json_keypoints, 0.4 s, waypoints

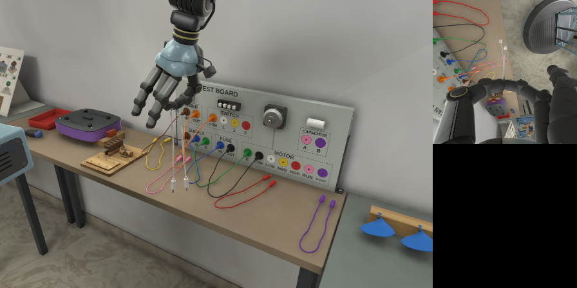R 512 -234 320, 6 23 -97, -91 41 3, 0, tips 0 -12 158, 30 94 177, 0 6 162, -30 95 177. Camera -171 -590 601, 84 29 -45, 34 -94 2
{"arm": {"points": [504.0, -260.8, 436.9, 520.9, -237.6, 320.0, 502.7, -229.5, 320.6], "thumb": [0.0, -11.6, 158.2], "index": [30.3, 94.4, 176.7], "middle": [0.0, 6.0, 161.5], "ring": [-30.3, 94.8, 176.7]}}

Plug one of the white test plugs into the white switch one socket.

{"arm": {"points": [504.0, -261.0, 436.8, 521.1, -237.9, 319.9, 502.5, -229.6, 320.6], "thumb": [0.0, 8.1, 144.2], "index": [30.3, 94.5, 175.9], "middle": [0.0, -26.1, 134.5], "ring": [-30.3, 94.7, 176.7]}}
